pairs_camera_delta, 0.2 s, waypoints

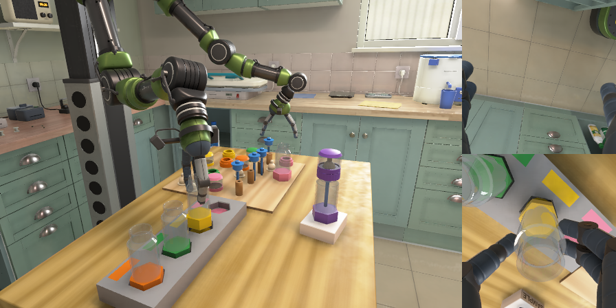R -69 76 638, 1 94 35, -34 -32 88, 39, tips 0 -29 145, 12 28 146, -12 28 147. L 212 -91 1346, 2 94 33, -96 -7 26, 126, tips 0 75 145, 12 -74 147, -12 -74 147. Base. Camera 1262, -2 -94 -33

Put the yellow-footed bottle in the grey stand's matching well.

R: position x=+1 y=+13 z=+5 rotation rx=-0.1 ry=-0.1 rz=+0.0 grip=-15 thumb thumb_x=+0 thumb_y=+12 thumb_z=-3 index index_x=+0 index_y=-10 index_z=-2 middle middle_x=+0 middle_y=-12 middle_z=-3 | L: position x=+0 y=+0 z=+0 | base forward=+0 left=+0 turn_left=+0.0
